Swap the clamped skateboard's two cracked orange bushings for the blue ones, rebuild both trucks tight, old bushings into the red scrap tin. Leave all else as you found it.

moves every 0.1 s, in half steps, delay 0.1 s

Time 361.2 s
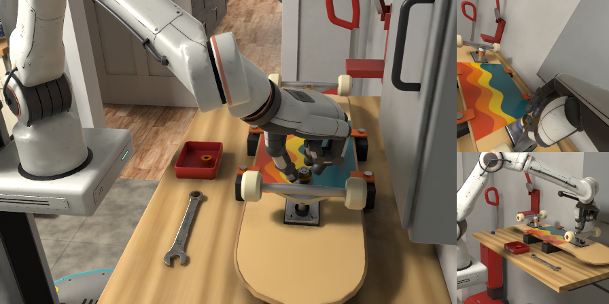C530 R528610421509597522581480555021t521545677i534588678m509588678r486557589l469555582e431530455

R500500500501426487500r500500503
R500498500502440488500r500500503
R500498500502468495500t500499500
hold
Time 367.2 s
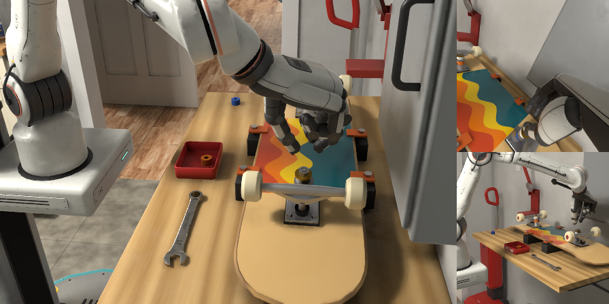C530 R529600427508598518597488522015t522550676i533585677m509586677r486557592l470556583e419519470

R520494627483498505500t499496501i500502501m500501501r500500502l500500501
R519494625485498505500l500500501
R519492625485498505500r500500501
R519494620485498505500
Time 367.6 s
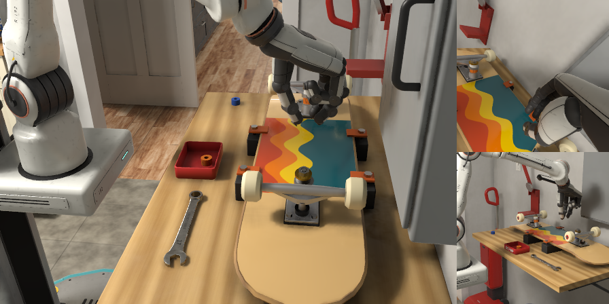C530 R534599456503600505597496524019t521547676i533587678m509587678r486557594l470556585e411514485

R521494624486498504500
R520494622486498502500
R518494623486498502500
R519496625486498504500
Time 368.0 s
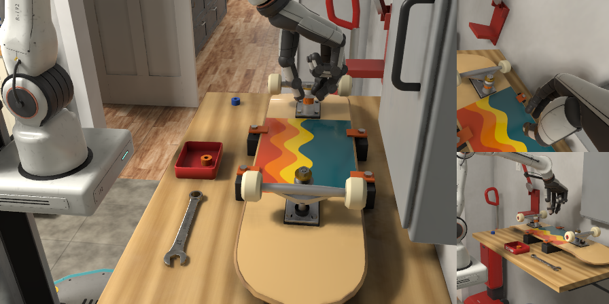C530 R538598479501600494597501525019t521546676i533587678m509587678r486557594l470556585e408513490

R521496624485498505500
R518496618486498504500
R516498613488498503500
R516500602490498502500
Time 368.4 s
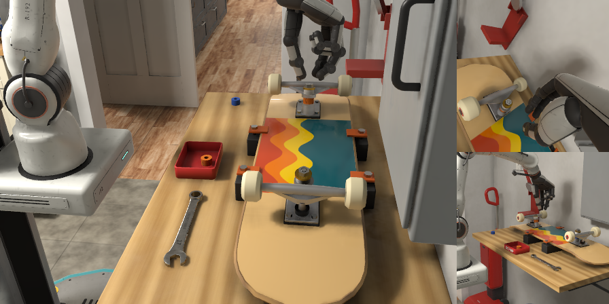C530 R543598508497598482596508526019t521546676i533587678m509587678r486557594l470556585e413514496

R511506576
R508508549
R502504521
R500500504
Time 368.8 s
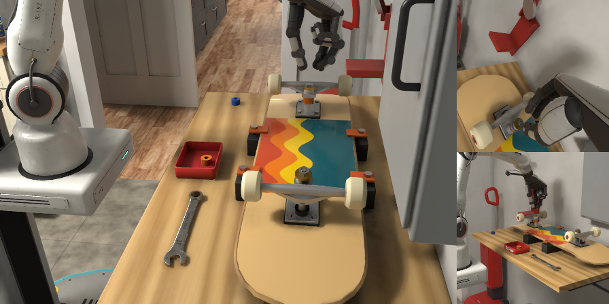C530 R546599520496598479596509526019t521546676i533587678m509587678r486557594l470556585e417515499

R497498497
hold
R497498497500500500500
hold
R497500499499510498500
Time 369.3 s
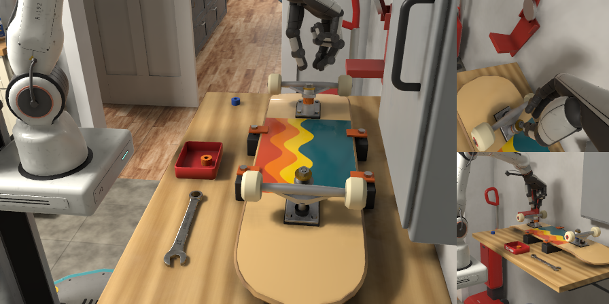C530 R546599520496598480596509527019t521546676i533587678m509587678r486557594l470556585e417515499

R497502497499530494500
R497502497498548490500
R497502499497556488500
R497502499496558486500
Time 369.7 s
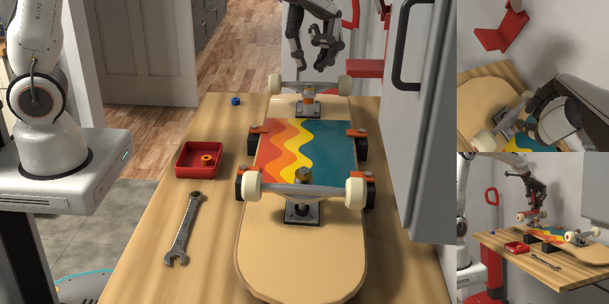C530 R545600520496598480600504501019t521546676i533587678m509587678r486557594l470556585e417515501

R497502499494560487500
R497502497494564487500
R497504499494564487500
R499504498494564487500
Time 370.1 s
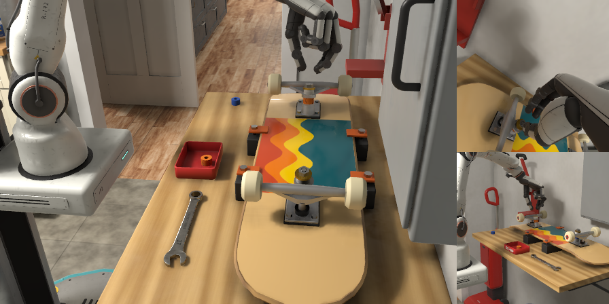C530 R545601520496598480592496462019t521546676i533587678m509587678r486557594l470556585e420517505

R497506499495564489500
R497506497497562488500
R497504497497562488500
R497504499495564489500
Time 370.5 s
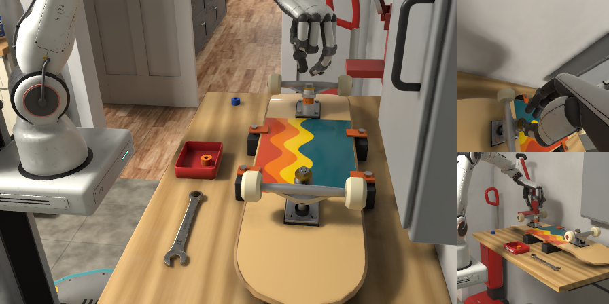C530 R545602520497598480559486421019t521546676i533587678m509587678r486557594l470556585e432524513

R497506499495564489500
R497506497496560491500
R495504498498540494500
R497502499499516498500
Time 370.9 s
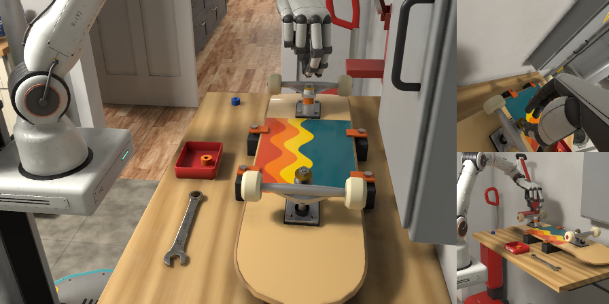C530 R545603519497598480518480404019t521546676i533587678m509587678r486557594l470556585e444533519

hold
hold
hold
hold
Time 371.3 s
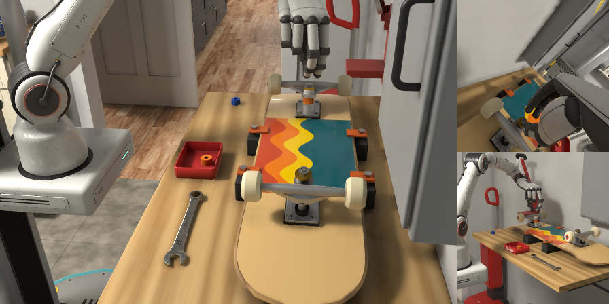C530 R545603520497598479515480403019t521546676i533587678m509587678r486557594l470556585e444533520

R497498497
R496498495
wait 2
R498498496
hold
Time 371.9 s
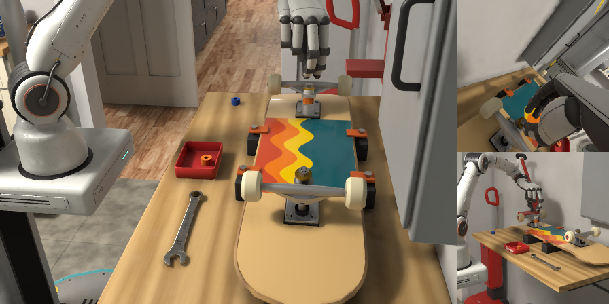C530 R545603519497598479515480403019t521546676i533587678m509587678r486557594l470556585e444533519

R497506497497506499500
R495522498491518495500
R497534497489522494500
R498532496492514497500
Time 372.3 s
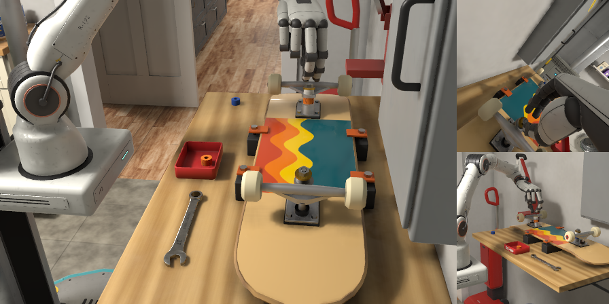C530 R545607519497597475504475403019t521546676i533587678m509587678r486557594l470556585e448537522

R498520494
hold
hold
Rt500498501
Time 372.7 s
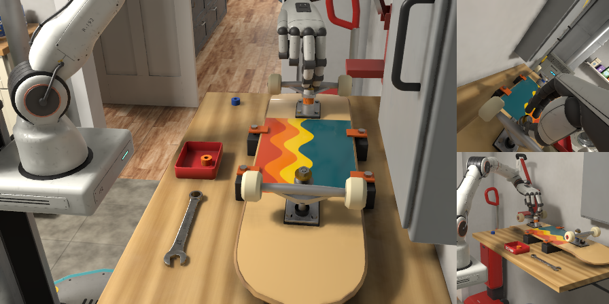C530 R545610518497596474502474403017t521548676i533587678m509587678r486557594l470556585e449538522

Rt500497501
Rt500498501i500494500m500495500
hold
Ri500494500m500495500
Rt500503499i500498499m500499499
Rt501512496i499495497m500496497r500500497l500500497
